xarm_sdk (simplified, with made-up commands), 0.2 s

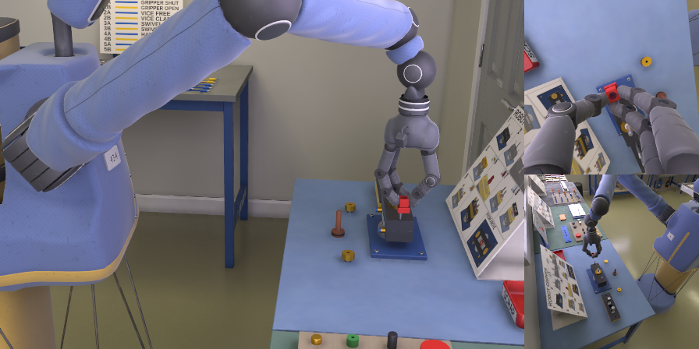R 788 -153 151, 0 1 -100, -86 50 0, 4, tips 0 -15 177, 15 18 179, -15 6 176. Base. Camera 499 -1492 680, -1 94 -34, 100 1 1
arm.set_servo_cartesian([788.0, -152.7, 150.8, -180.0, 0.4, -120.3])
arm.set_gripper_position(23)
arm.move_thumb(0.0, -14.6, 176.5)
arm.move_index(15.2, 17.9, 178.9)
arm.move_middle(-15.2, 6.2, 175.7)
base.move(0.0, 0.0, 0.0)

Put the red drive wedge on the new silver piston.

arm.set_servo_cartesian([792.9, -105.6, 174.4, -180.5, 0.3, -119.8])
arm.set_gripper_position(0)
arm.move_thumb(0.0, -8.8, 174.1)
arm.move_index(15.2, 8.8, 175.7)
arm.move_middle(-15.2, 6.8, 176.2)
